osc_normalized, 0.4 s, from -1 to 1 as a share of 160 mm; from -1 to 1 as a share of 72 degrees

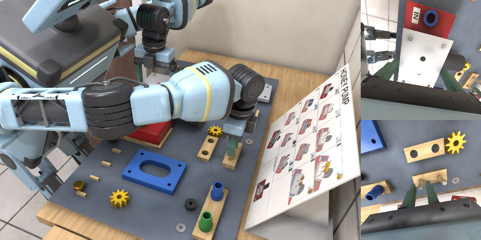R 598 11 68, -1 0 -100, -1 100 0, 25. L 312 124 139, 1 -1 -100, 100 2 1, 103. Base. Camera 685 -585 626, -30 73 -62, 92 39 1

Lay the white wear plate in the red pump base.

[0.002, -0.001, -0.039, 0.000, 0.000, 0.000, 0.54, 0.004, 0.004, -0.214, 0.000, 0.000, 0.000, -0.80, 0.000, 0.000, 0.000]
